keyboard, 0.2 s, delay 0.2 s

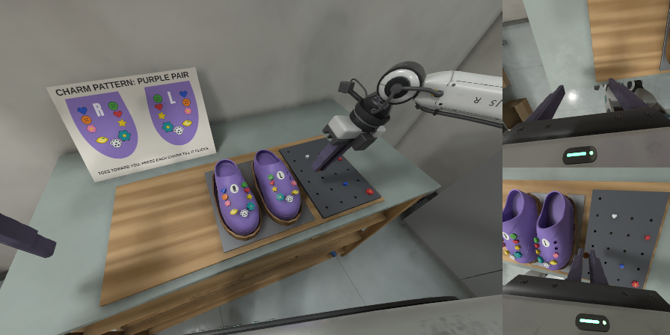R 196 400 351, -27 96 8, 92 23 32, 15. L -390 313 77, 0 100 0, 94 0 34, 110. Base. Head -7 49. Camera 1335, 0 76 65, 100 0 0

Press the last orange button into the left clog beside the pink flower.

R> a21 r5 s9 i1 j3 x2
